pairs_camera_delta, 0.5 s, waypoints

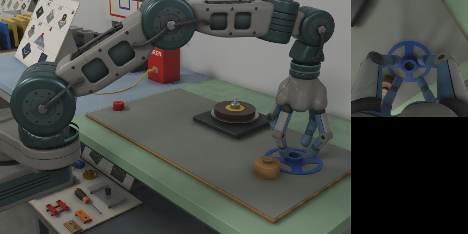R 265 61 926, 0 92 38, 65 29 -70, 58, tips 0 -38 158, 38 0 157, 0 38 157, -38 0 157. Base. Camera 1308, 0 -92 -38

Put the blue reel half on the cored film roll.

position x=+0 y=+19 z=+9 grip=+1 thumb thumb_x=+0 thumb_y=+0 thumb_z=+0 index index_x=+0 index_y=+0 index_z=+0 middle middle_x=+0 middle_y=+1 middle_z=+0 ring ring_x=+0 ring_y=+0 ring_z=+0 | base forward=+0 left=+0 turn_left=+0.0
